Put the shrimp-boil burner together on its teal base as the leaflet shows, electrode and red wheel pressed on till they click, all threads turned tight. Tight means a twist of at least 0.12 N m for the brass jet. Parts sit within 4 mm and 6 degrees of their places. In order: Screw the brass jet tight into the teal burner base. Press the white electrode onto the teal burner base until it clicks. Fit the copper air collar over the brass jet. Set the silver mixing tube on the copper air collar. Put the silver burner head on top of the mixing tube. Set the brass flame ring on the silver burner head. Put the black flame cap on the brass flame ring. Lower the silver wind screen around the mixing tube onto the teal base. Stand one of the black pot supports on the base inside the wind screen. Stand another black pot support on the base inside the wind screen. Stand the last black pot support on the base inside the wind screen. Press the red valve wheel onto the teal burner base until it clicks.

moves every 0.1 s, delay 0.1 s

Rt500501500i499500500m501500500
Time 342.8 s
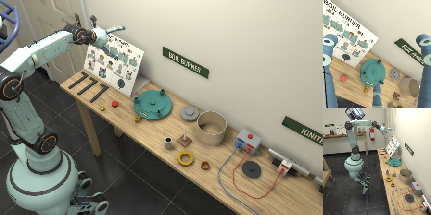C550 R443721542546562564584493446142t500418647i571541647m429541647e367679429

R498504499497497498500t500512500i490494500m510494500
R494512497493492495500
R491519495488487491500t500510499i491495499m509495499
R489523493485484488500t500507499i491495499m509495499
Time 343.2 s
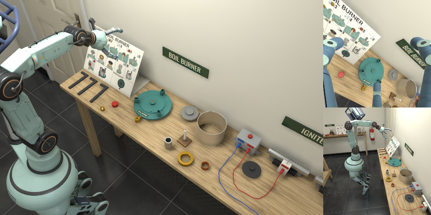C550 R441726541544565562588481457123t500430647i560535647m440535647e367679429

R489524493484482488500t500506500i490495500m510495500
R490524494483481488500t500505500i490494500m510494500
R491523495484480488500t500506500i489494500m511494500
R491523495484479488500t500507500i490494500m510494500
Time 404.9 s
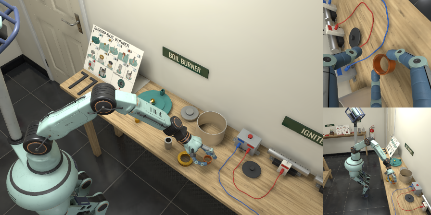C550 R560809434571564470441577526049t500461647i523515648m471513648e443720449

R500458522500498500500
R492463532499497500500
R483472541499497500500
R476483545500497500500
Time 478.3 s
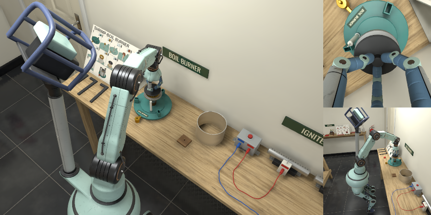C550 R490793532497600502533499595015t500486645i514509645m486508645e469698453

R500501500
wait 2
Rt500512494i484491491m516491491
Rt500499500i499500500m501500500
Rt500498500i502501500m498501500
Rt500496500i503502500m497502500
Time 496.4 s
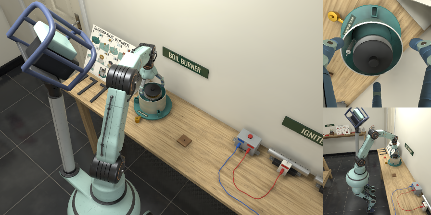C550 R483786535503599515557486581122t500430647i559534647m440534646e463691444

R469478510522514504500t500505500i490494500m511494500
R467481511522515507500t500506500i490494500m511494500
R464484513520515510500t500507500i490494500m511494500
R461489514517516514500t500508500i490494499m511494499
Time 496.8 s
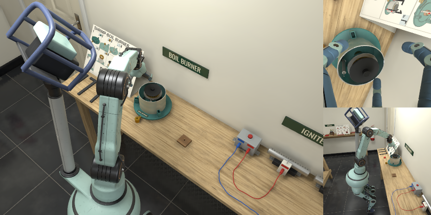C550 R469777540504589546574467558096t500438647i546527647m454526647e458685432

R458495516514517517500t500509499i490494494m511494494
R457503517509517519500t500509500i490494491m510494490
R457510517504517520500t500509500i488493488m511494488
R458516517498517520500t500511496i490494491m510494491
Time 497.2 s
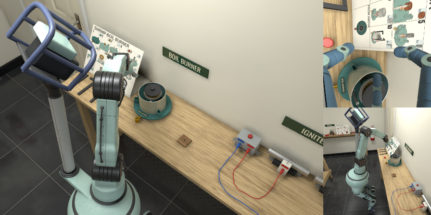C550 R451776547497580560593480531067t500449647i532519639m468518639e456685434

R461521517493518519500t500512492i495497495m503498495
R464524516489518517500t500512489i498499498m502499498
R467527514486518515500t500513490i497498500m502499500
R471528512484518512500t500510493
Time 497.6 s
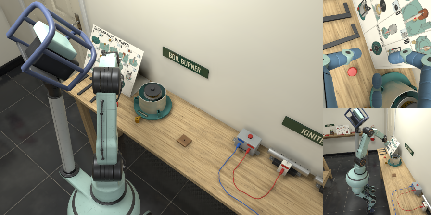C550 R435785554491585552600507505046t500465637i525515632m475515632e451692447

R474529512482518509500t500505500i494497497m505497498
R476530512481518505500t500494503i499500500m501499500
R477532511480518503500t500498499
R476533511480519501500t500501497
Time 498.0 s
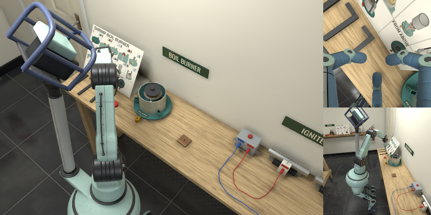C550 R423798559493595529595515474039t500468636i521513632m478513632e444705465

R477534511481519499500t500504498
R481533509485516498500t500503499i501500500
R486530506488513498500t500504499i498498499m502499499
R493521503494507499500t500502500i501500500m500501500
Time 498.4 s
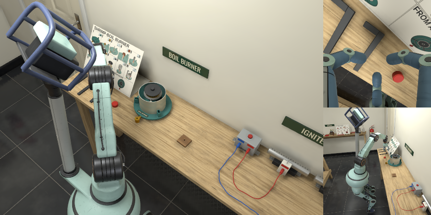C550 R414813562499600504585503447038t500472633i523513633m477513632e435726480

R497514501498502500500
R500507500
hold
hold
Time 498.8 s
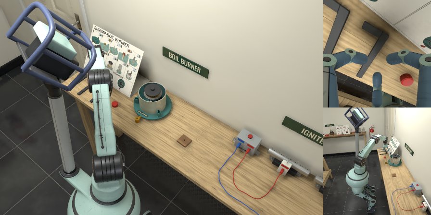C550 R413818562500600500583500444037t500474633i523513632m477514632e434729482

hold
R500506500
R501513500
R502522501
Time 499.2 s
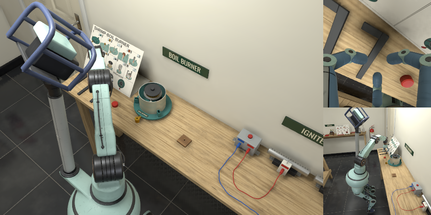C550 R413821562500600500583500444037t500474633i523513632m477514632e434730483

R503526501
R502525500
R501518500
R501512500
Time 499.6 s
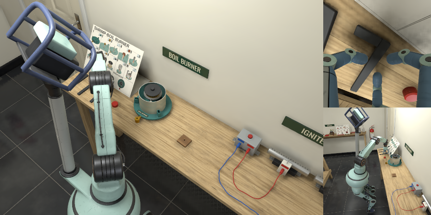C550 R414831562500600500583500444037t500474633i523513632m477514632e434734485

R501508500
R500506500
R500504500
R500502500
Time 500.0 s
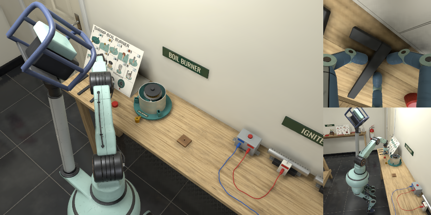C550 R414833562500600500583500444037t500474633i523513632m477514632e434735485

R500502500m500500501
hold
Ri500500501
Rt500505500i496498501m504497501
R500503500
R500504500i496498500m504497500
R500505500t500503500i496498500m504498500
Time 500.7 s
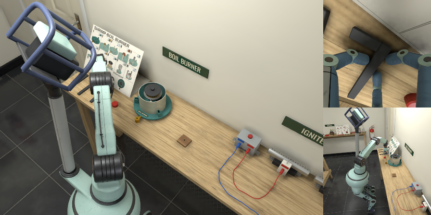C550 R414833562500600500583500444029t500478633i520512632m481511632e434736485

Rt500498500i496498500m504498500
R500505500i496498501
Ri497498501m499500501
Rt500504499i496497498m504497498
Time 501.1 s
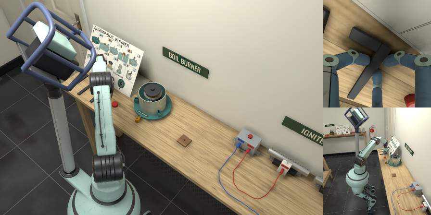C550 R414834562500600500583500444024t500477632i516509632m484509632e434736485

R499505500t500514493i484491488m516490488
Rt500522485i476486476m525485476
Rt500523484i477484475m524484475
R501504499t500525484i482482481m519482480
